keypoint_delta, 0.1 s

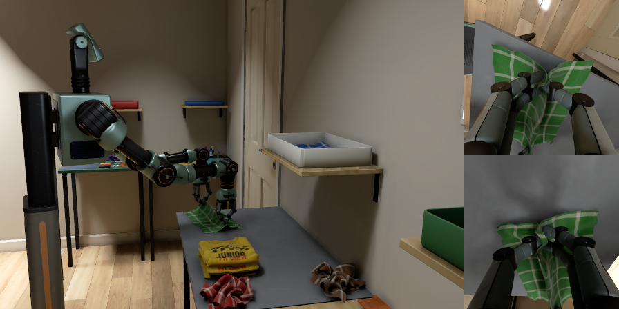R -24 602 1725, -3 100 7, -94 -1 -33, 0, tips 0 -4 146, 12 9 146, -12 5 147. L -142 596 1961, 3 100 -6, 84 1 55, 0, tips 0 7 145, 12 -5 145, -12 -3 147. Base. Camera 1413, 0 18 98, 100 -1 0

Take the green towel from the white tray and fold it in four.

R499472492500499502500499502t500526484i500481491m500479488 L500475492504500497504500497t500476486i500517491m500521489 B500500500
